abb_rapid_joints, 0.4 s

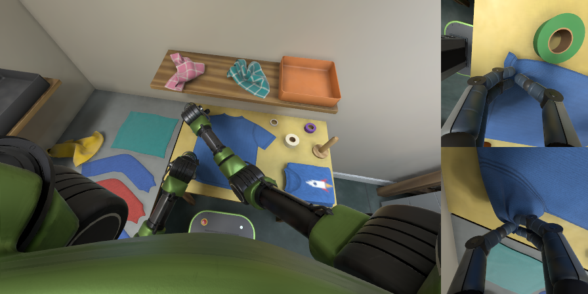R joints -43 32 64 -21 -48 -151, 605 221 53, 18 10 -98, -91 -37 -21, 0, tips 0 -7 142, 12 7 144, -12 7 144. L joints -19 -28 134 -19 -70 -152, 335 173 40, -1 2 -100, 99 16 0, 0, tips 0 9 144, 12 -8 146, -12 -8 146. Torso joints 595. Base. Camera 95 10 801, 45 6 -89, 13 -99 0
T_ROB_R: MoveAbsJ [-43.2,31.7,64.4,-21.3,-47.8,-151.1], vmax, fine, tool0;
T_ROB_R: g_MoveTo 0.0;
T_ROB_R: Set_thumb [0.0,-6.7,141.9];
T_ROB_R: Set_index [11.5,7.0,143.9];
T_ROB_R: Set_middle [-11.5,7.5,143.8];
T_ROB_L: MoveAbsJ [-18.9,-28.3,133.7,-19.4,-70.4,-151.7], vmax, fine, tool0;
T_ROB_L: g_MoveTo 0.0;
T_ROB_L: Set_thumb [0.0,8.9,144.1];
T_ROB_L: Set_index [11.5,-7.7,145.8];
T_ROB_L: Set_middle [-11.5,-7.6,145.9];
Set_torso [595.4];
Set_base [0.0,0.0,0.0];

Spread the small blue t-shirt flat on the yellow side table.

T_ROB_R: Set_thumb [0.0,8.2,133.9];
T_ROB_R: Set_index [11.5,-4.1,138.9];
T_ROB_R: Set_middle [-11.5,-4.0,138.8];
T_ROB_L: MoveAbsJ [-18.4,-28.0,133.4,-19.5,-70.3,-150.5], vmax, fine, tool0;
T_ROB_L: g_MoveTo 25.9;
T_ROB_L: Set_thumb [0.0,20.8,145.3];
T_ROB_L: Set_index [11.5,-20.1,146.5];
T_ROB_L: Set_middle [-11.5,-20.1,146.6];
Set_base [0.0,0.1,0.0];
